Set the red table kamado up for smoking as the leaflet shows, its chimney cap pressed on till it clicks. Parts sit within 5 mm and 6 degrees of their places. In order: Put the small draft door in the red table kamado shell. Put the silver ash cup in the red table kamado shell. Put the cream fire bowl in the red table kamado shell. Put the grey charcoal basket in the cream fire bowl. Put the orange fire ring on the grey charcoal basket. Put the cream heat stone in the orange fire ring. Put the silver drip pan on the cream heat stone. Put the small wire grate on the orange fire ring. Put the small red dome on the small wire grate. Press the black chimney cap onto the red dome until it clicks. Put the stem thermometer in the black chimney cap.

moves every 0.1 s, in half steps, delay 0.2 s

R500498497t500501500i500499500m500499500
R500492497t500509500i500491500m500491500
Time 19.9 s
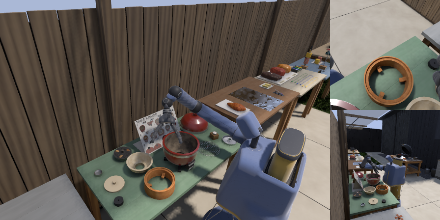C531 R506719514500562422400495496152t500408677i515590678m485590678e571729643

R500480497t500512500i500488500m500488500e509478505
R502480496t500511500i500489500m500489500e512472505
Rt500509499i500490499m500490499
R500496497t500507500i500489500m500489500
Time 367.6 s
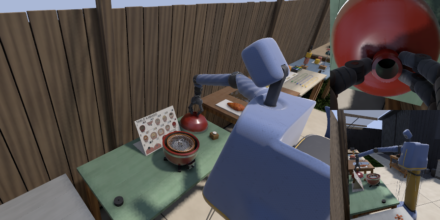C531 R578768682500600501417499556036t500471676i515530678m485531678e628642589

hold
R503486495
R503490495
R501492494
R501494494
R501498494
R501500494
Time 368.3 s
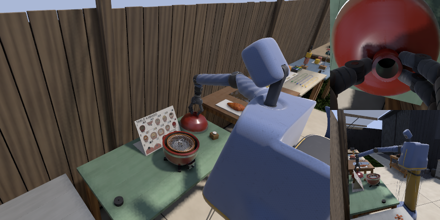C531 R579768682500600501417499556036t500471676i515529678m485531678e628642589

R501502494
R501506494t500515495i500489497m500488497
R502508493
R502510493t500517494i500487496m500486496
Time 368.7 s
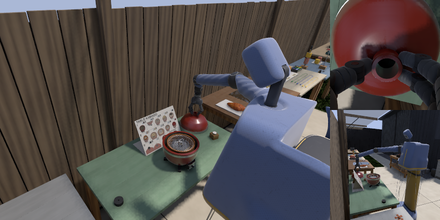C531 R579768682500600501417499556036t500471676i515529677m485530678e626643589

R502514493t500519494i500485496m500484496
Rt500520493
R502514493m500483495
hold
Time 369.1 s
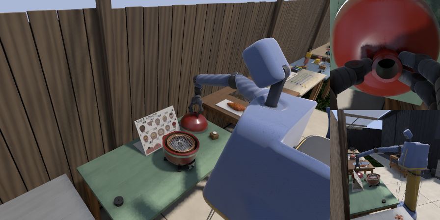C531 R579768682499600501417499556036t500471676i515529677m485530678e626644589

hold
R502514493
R502516493
R502518493
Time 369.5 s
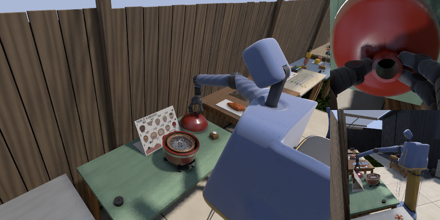C531 R578768682499600501417499556036t500471675i515529677m485530677e625644589

R502520493
hold
R502522490
hold
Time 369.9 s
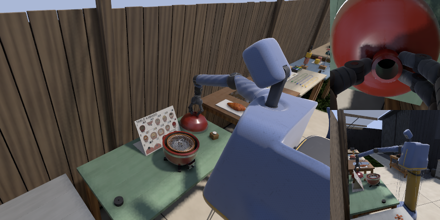C531 R578769683499600501417499556036t500471675i515529677m485530677e625645588

R504520492
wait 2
R504516492
R504514492
R502508490
R502502490
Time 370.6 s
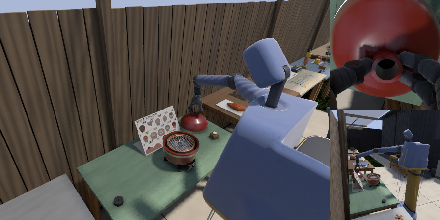C531 R578769683499600501417499556036t500471675i515529677m485530677e625645588

R504500492
R502498490t500515495i500489497m500488497
R502498490t500505498i500496499m500496499
Rt500499500i500501500m500501500
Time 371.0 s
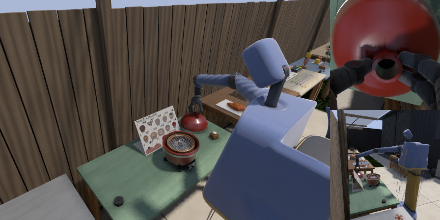C531 R578769683499600501417499556036t500471675i515529677m485530677e626644589

Rt500498500i500502500m500502500
Rt500497500i500503500m500503500
Rt500497500
Ri500502500
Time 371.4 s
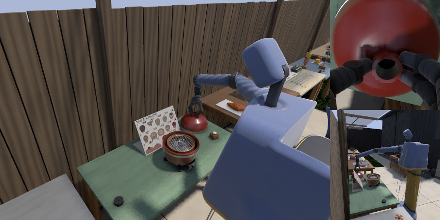C531 R578769682500600501417499556041t500469676i515532677m485533677e627644589

Ri500501500
hold
hold
R499492496500512500500t500501500
R500488497498524501500
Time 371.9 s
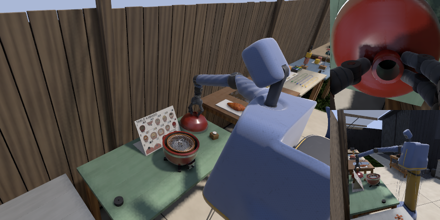C531 R579769682500600501417499556045t500466676i515534677m485535677e626644589

R500488497498532501500t500499500m500499500
R499488493500536500500t500498500
R499488493502536499500t500497501m500500501
R501488494500536500500i500501501e479506496
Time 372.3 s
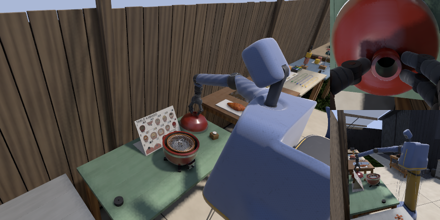C531 R578767682499600500432499574045t500466676i515534677m485534677e626645589

R501490494500532500500e476506496
R501488494500526500500e476512496
R501490494500520500500e475514495
R502494493500512500500e476516496
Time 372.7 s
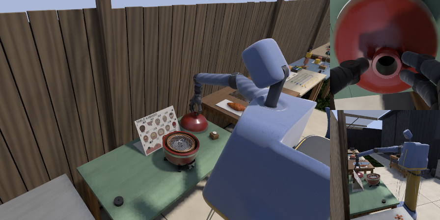C531 R578765682499600501452499588048t500464677i515535678m485535678e627644589

hold
hold
Rt500504500i500495500m500495500
Rt500505500i500494500
Rt500505500m500495500
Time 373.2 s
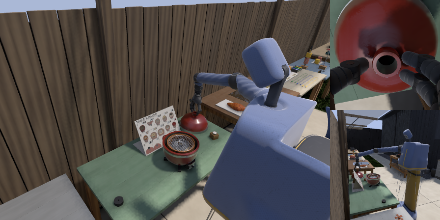C531 R578765682499600501457499590048t500464677i515535678m485535678e628644589

Rt500505500i500494500m500495500
Rt500505500i500499500m500499500
Rt500505500
Rt500503499i500496499m500496499
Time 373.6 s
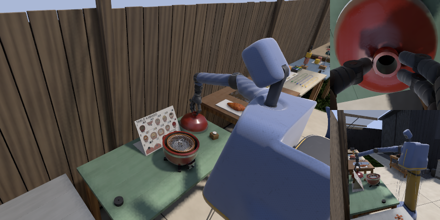C531 R578765682499600501457499590037t500470677i515529679m485530679e628644589

Rt500504498i500493498m500494498
Ri500492498m500493498
Rt500504499
Ri500495499
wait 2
R501502494
R501506494
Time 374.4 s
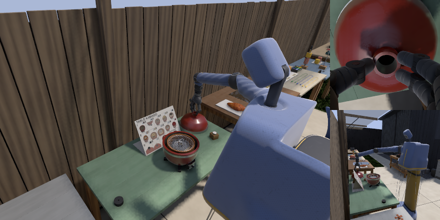C531 R578765682499600501457499590032t500472676i515528678m485528678e628644589

R502508493500498500500
R502512493500492500500
R502516493500486500500
R501516494499484498500
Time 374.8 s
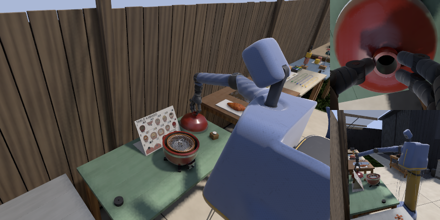C531 R578765682499600501454499589032t500472676i515528678m485527677e627644589

R501518494499480498500
R501520494500476500500
R502522493500474500500
R501524492499474498500
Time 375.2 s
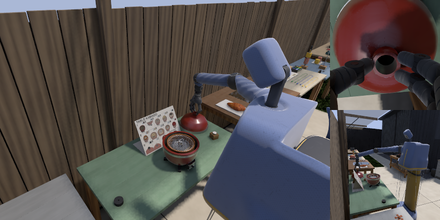C531 R578766683499600501443499582035t500470676i515529678m485526676e626645588

R498524491499474498500
R497522490499474498500
R498512488500476500500t500508498i500491498m500494499
R498504488500476500500
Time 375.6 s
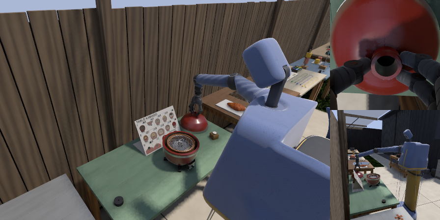C531 R579769683499600501429499570038t500469677i515531679m485528677e625646588

R500504490500476500500t500510497i500490498m500492498
R500506490499476498500
R500508490499478498500t500512497i500490498m500491498
R500510490499478498500
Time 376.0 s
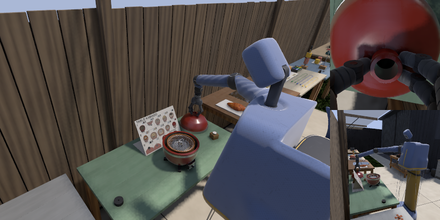C531 R578770683499600501418498557037t500469677i515530678m485528677e625645588

R501510492499480498500t500513497i500489499m500489498
R500510490499484498500
R500510490499490498500t500514496i500488498m500488497
Rt500516496i500486497m500490498
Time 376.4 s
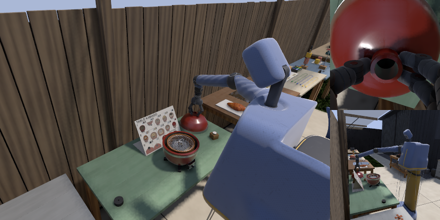C531 R578770683499600501412498548037t500469677i515530678m485528677e625644588

hold
Rt500517495i500485497m500489497
hold
R500510490t500519494i500484496m500487497
R500508490
R500504490t500520493i500483495m500486496
R500500490499498498500
R500498490t500522493i500482495m500485496
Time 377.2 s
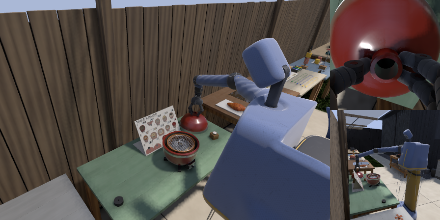C531 R578769683498600501412498547037t500469677i515530678m485528678e625644589

R500496490499498498500
Rt500523492i500481495m500483495
hold
hold
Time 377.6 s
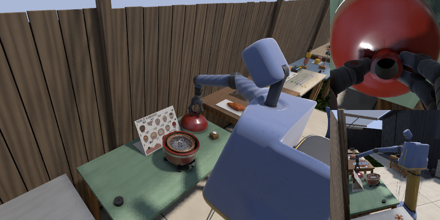C531 R579769683498600501412498547036t500470677i515530678m485528678e626644589

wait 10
R500494490
R498492491
R499488493
R499486493
R501484494
